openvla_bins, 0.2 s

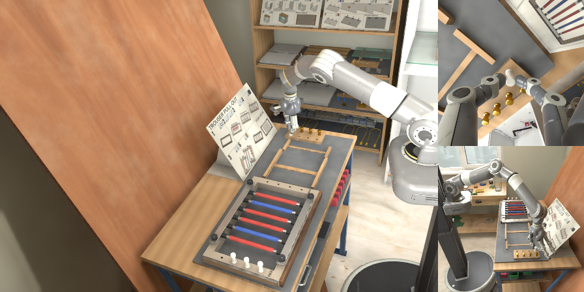R 350 -92 2018, 11 78 62, -23 -59 78, 13, tips 0 -20 176, 30 124 158, 0 16 179, -30 122 160. Base. Camera 2060, -12 -81 -58

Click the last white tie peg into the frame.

128 128 128 128 128 128 0 128 141 121 128 123 132 128 109 116 128 122 133 128 128 128
